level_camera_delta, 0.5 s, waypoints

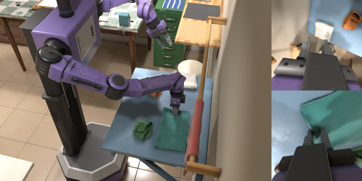R 183 1068 933, 3 100 -9, -26 -8 -96, 23. L 136 775 1140, 51 85 -14, -82 53 22, 35. Base. Camera 1865, -2 70 72, 100 3 0

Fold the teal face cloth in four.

R498501492501500500488 L501500500 B500500500
